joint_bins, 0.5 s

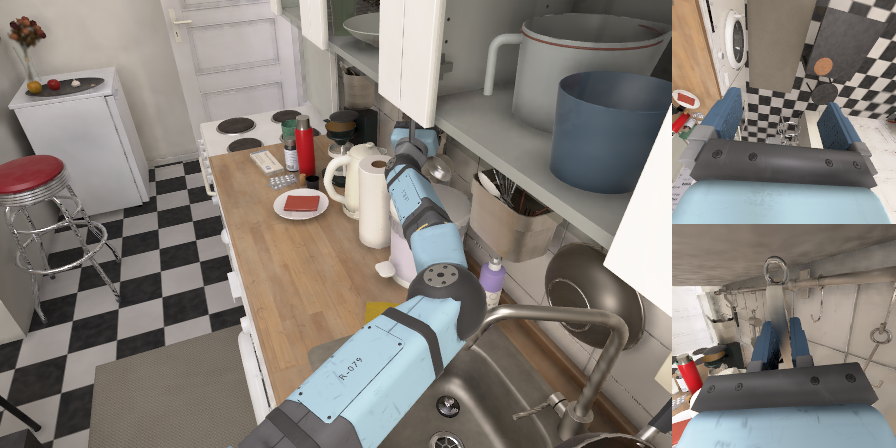R joints 109 68 -120 54 -34 -39 -55, 710 -909 450, 67 -64 39, -72 -68 12, 17. L joints 152 2 -122 66 -25 99 -130, 511 -15 644, 0 0 -100, 0 100 0, 94. Torso joints 363. Camera -119 -410 846, 77 -25 -59, -34 -94 -4

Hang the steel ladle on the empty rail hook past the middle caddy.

111 111 132 81 122 155 158 0 128 128 128 128 128 128 128 255 128
